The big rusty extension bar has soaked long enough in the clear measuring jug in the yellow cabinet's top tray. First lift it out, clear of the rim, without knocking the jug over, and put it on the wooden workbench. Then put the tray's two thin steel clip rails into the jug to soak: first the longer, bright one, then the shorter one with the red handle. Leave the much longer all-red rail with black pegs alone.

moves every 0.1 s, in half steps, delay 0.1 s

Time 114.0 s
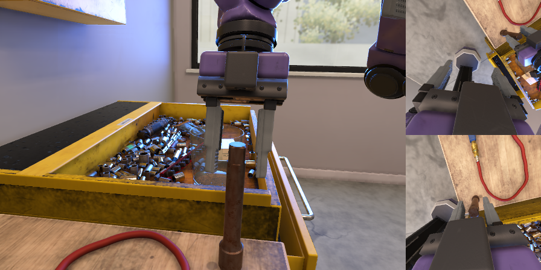C517 R514529318493594466402500521044e588449373 L552489300500600500445500583094e634454298

hold
hold
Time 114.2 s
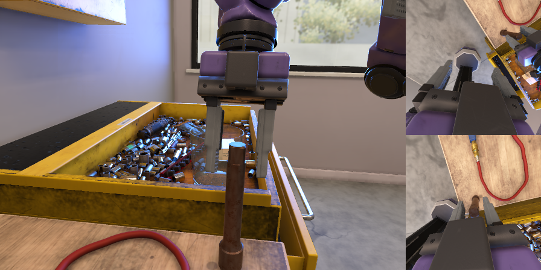C517 R514529318493594466402500521044e588449373 L552489301500600500445500583094e634454298

hold
hold
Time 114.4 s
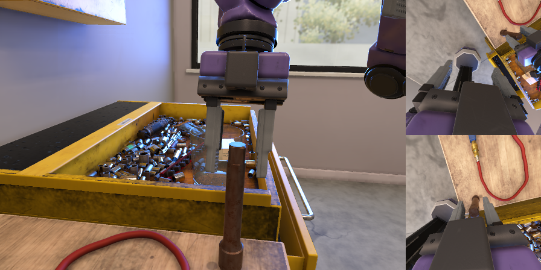C517 R514529318493594467402500520044e588449373 L552489301500600500445500583094e634454298

R502486503
R503466508
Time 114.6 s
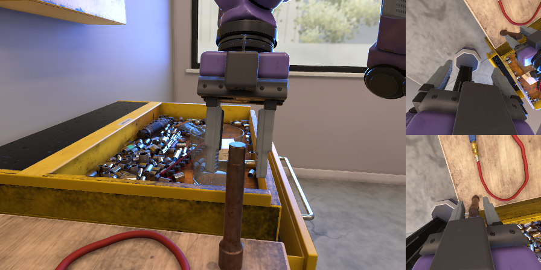C517 R514529318493594467402500520044e588449373 L552489301500600500445500583094e634454298

R501436516
R498414530503498501500
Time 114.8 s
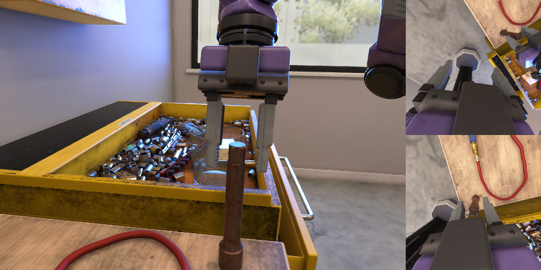C517 R515527319493594467402500520044e589448374 L552489300500600500445500583094e634454298

R491414551507498500500e516476528
R483432576511498498500e506482527
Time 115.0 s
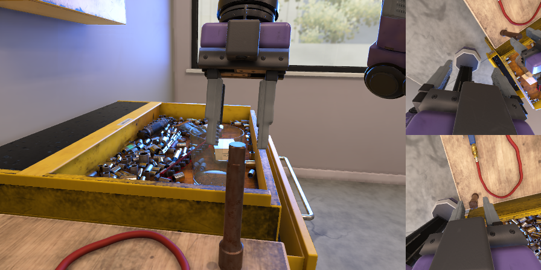C517 R514520321493594467402500520044e590447376 L552489300500600500445500583094e634454298

R471466605517498496500
R459492624521498496500
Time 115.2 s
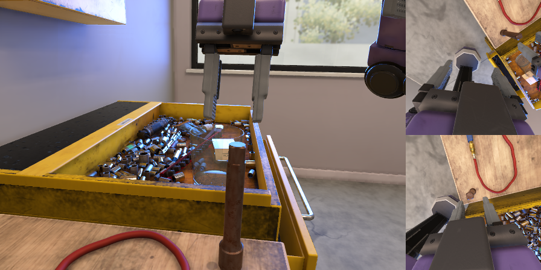C517 R513514327494595470402500520044e591445378 L552489301500600500445500583094e634454298

R452512639524498496500
R451522644526498495500
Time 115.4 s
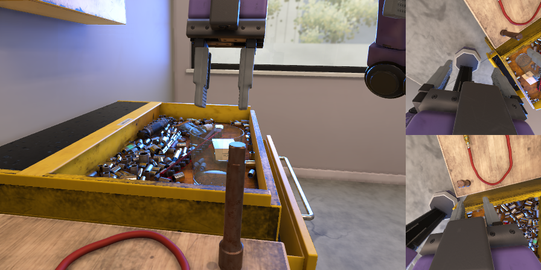C517 R510514337495597475402500519044e590444380 L552489300500600500445500583094e634454298

R452524646526498495500e463508524
R453524648526498495500e462512522
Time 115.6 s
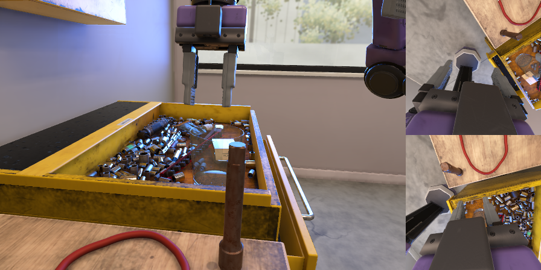C517 R506516349496598481402500518044e587444383 L552489301500600500445500583094e634454298

R452524646526498495500e459516522
R452526646527498497500e456518524
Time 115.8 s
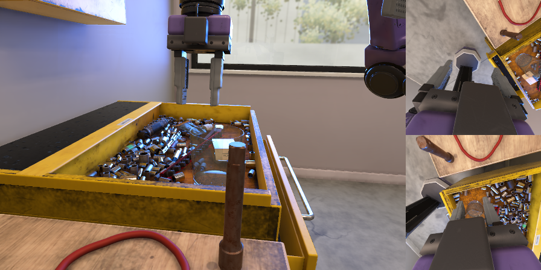C517 R502518360498599488402500518044e584445385 L552489301500600500445500583094e634454298

R452530646527498497500e453522523
R452534646527498497496e452526522
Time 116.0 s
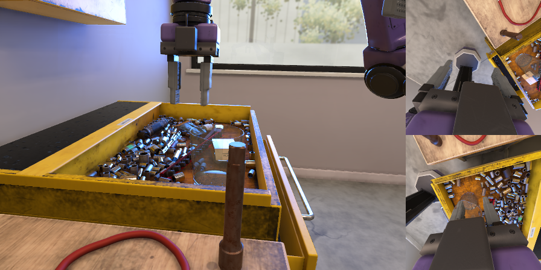C517 R498520372499600495401500517044e580446387 L552489300500600500445500583094e634454298

R454540642527496497500
R455546639526496495497
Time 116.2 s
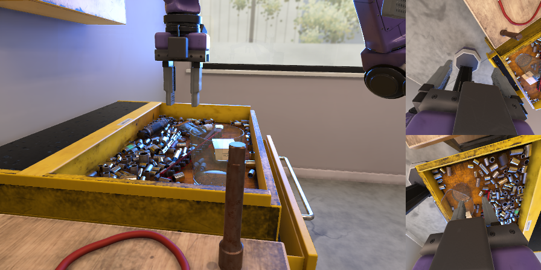C517 R494522383500600502401499516040e577448389 L552489301500600500445500583094e634454298

R456556634526496495500
R456564631527498497494
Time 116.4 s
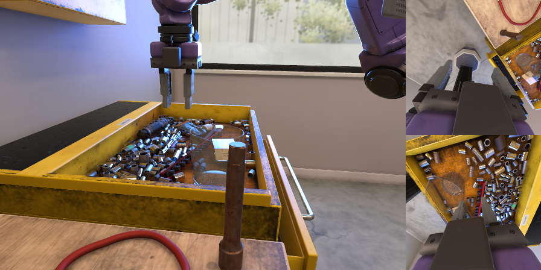C517 R490526394501600509401500515037e573451391 L552489301500600500445500583094e634454298

R458572630527498497500
R459578627527498497495
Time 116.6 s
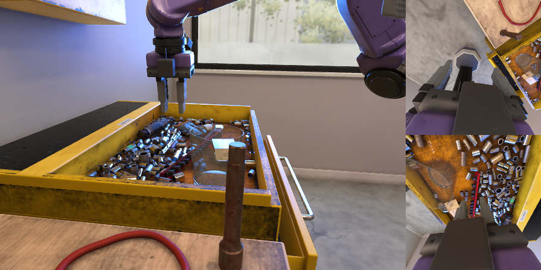C517 R487531404502599516401500515031e568454393 L552489301500600500445500583094e634454298

R459582624527496497500
R462584621525496498494e443572515
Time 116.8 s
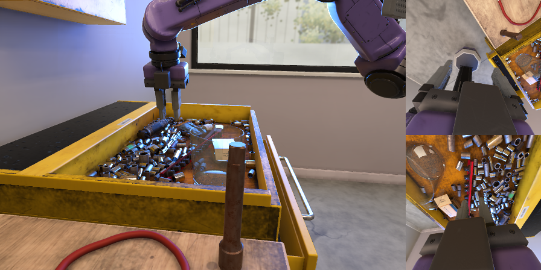C517 R484537415504597523401500514026e563459395 L552489301500600500445500583094e634454298

R463580612525498498500
R468570602521498499500
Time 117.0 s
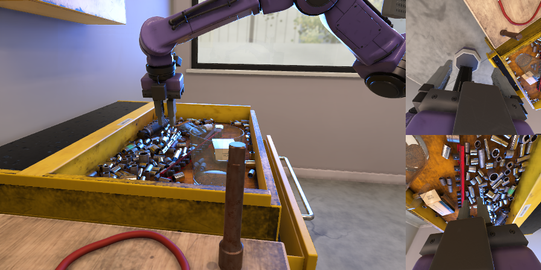C517 R480544424504596529401500513020e558464397 L552489301500600500445500583094e634454298

R475554576516498499500
R483536554512498500500
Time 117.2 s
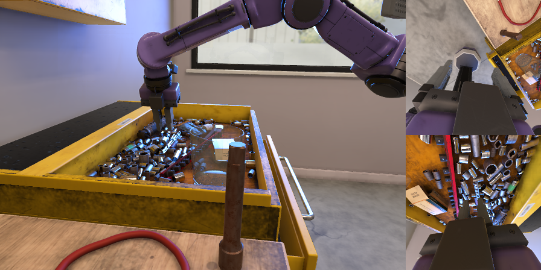C517 R478549432505594535401501513020e554470398 L552489301500600500445500583094e634454298

R490520528
hold
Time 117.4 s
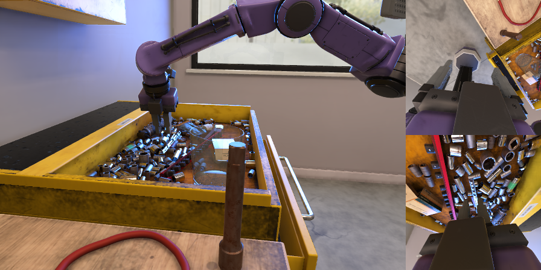C517 R476552437505592538401501512020e552474400 L552489301500600500445500583094e634454298

hold
hold
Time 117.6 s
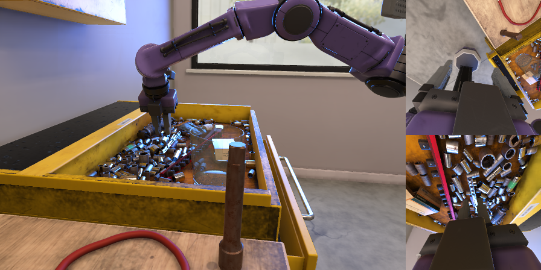C517 R476553438505592538401500512020e551476400 L552489301500600500445500583094e634454298

hold
hold
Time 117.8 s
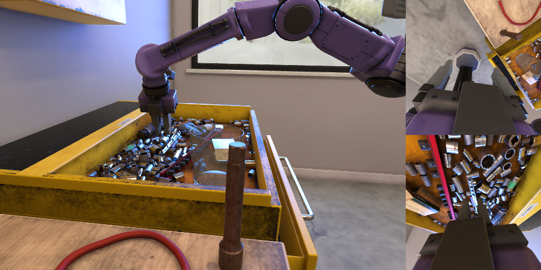C517 R476553438505592539401500512020e551476400 L552489301500600500445500583094e634454298

R502506506504500499500
R503514515512500500500
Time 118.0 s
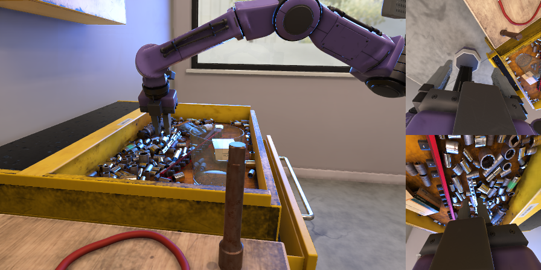C517 R476553438505592539401500512020e551476400 L552489301500600500445500583094e634454298

R505528533521500499500
R508540545528500496500
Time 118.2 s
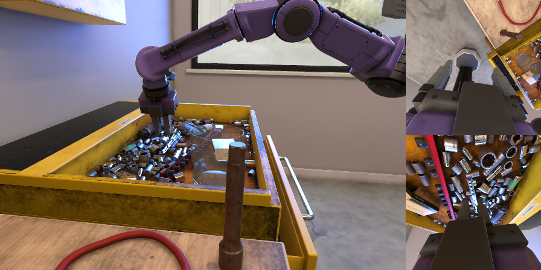C517 R476554439505591541401500512020e551476400 L552489301500600500445500583094e634454298

R507548548528500496500
R507552541527500497500
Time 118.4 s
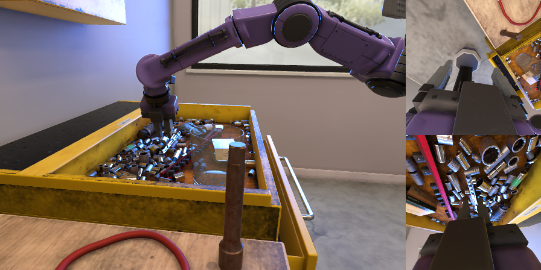C517 R477557442506587548401500512020e550479398 L552489301500600500445500583094e634454298

R503548527
R503544515
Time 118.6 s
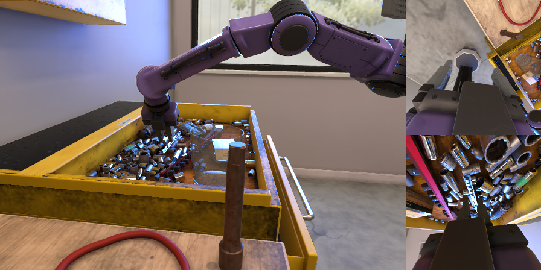C517 R477562446507584554401500512020e549483397 L552489301500600500445500583094e634454298

R502534506504500499500
R501526502
